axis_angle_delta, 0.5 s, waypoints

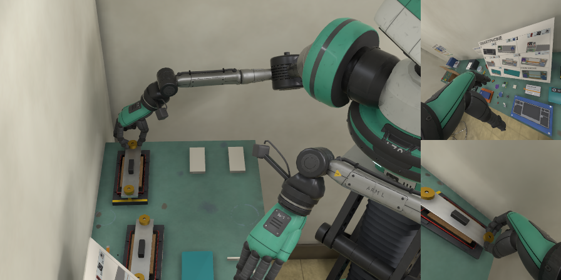R 257 -679 54, 1 0 -100, 75 -66 0, 20, tips 14 30 124, 24 66 125, 6 65 125, -10 40 61, -21 40 55. L 491 -37 313, 0 0 -100, -100 0 0, 96, tips 15 12 123, 21 -106 124, 4 -106 125, -13 -107 122, -28 -104 102. Base. Camera 1017 325 1183, -54 -51 -67, -68 73 1

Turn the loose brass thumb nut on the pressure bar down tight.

right position: 0.2 -0.1 0.1; rotation: 0.01 -0.01 -1.00 67.2; gripper: 0.5; thumb: 0.0 0.2 0.0; index: 0.0 -0.2 0.0; middle: 0.0 -0.2 0.0; ring: 0.0 0.0 -0.1; little: 0.0 0.0 -0.1
left position: 0.0 0.0 0.1; rotation: -0.56 -0.81 -0.16 0.1
base: 0.0 0.0 0.0
